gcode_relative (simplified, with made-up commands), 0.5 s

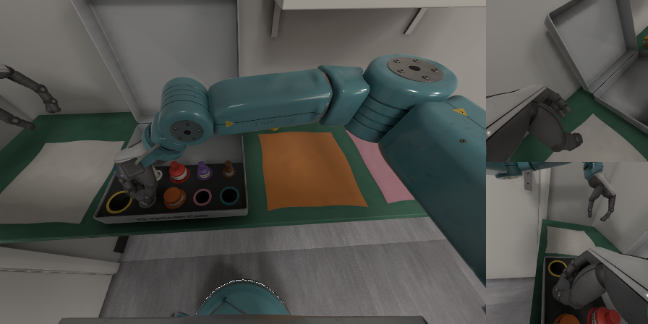R 379 210 64, -40 19 -90, 48 88 -3, 17, tips 15 29 124, 22 60 126, 4 61 125. L 523 437 152, -3 -21 -98, -99 15 0, 43, tips 15 -18 124, 21 -76 126, 4 -76 126. Base. Camera 235 0 374, 59 0 -81, 0 -100 0

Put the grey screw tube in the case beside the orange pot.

T1 G91 G1 X0.0 Y0.0 Z-1.6 A0.0 B0.0 C0.0 S21.9
T1 M100 (thumb) -2.2 -15.1 3.4
T1 M100 (index) 0.7 10.8 2.8
T1 M100 (middle) -0.3 6.4 1.9
